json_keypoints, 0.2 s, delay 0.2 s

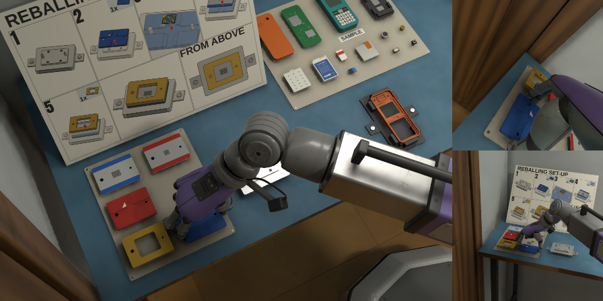R 581 409 18, 0 0 -100, 25 97 0, 70, tips 15 4 123, 24 89 122, 6 90 123, -8 29 70, -17 30 61. Base. Camera 360 587 931, 29 -30 -91, -65 -76 4
{"arm": {"points": [581.5, 409.2, 138.5, 570.0, 365.6, 18.4, 592.9, 453.0, 18.5], "thumb": [15.4, 4.3, 122.7], "index": [23.9, 89.4, 122.5], "middle": [6.2, 89.9, 122.9], "ring": [-8.0, 29.1, 69.9], "little": [-16.7, 30.2, 61.0]}, "base": [0.0, 0.0, 0.000]}

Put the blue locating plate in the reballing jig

{"arm": {"points": [581.8, 409.2, 154.1, 571.9, 372.2, 34.1, 591.4, 446.6, 34.2], "thumb": [15.4, 12.0, 122.6], "index": [23.3, 82.1, 123.5], "middle": [6.2, 85.6, 123.0], "ring": [-7.9, 28.3, 64.7], "little": [-16.5, 31.4, 58.3]}}
